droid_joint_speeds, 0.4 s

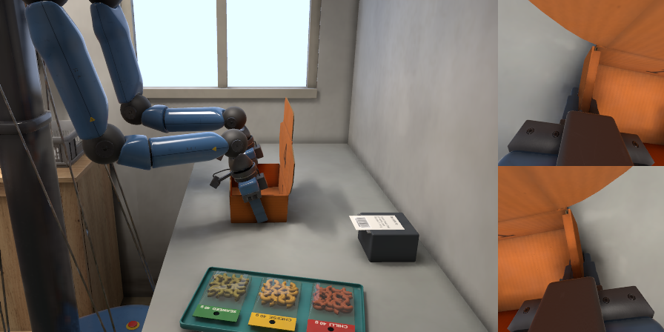R joints -18 8 84 -5 -72 18, 537 -83 22, 34 3 -94, 3 -100 -2, 14. L joints -11 5 89 -6 -75 13, 534 147 33, 33 4 -94, 3 -100 -3, 13. Torso joints 752. Base. Camera 493 -1216 568, 1 94 -33, 100 -1 0

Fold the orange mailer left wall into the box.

[0.01, 0.00, 0.00, 0.00, 0.00, -0.01, 0.88, -0.01, 0.02, -0.10, -0.01, 0.07, 0.03, 0.87, 0.000, 0.000, 0.001, 0.002]
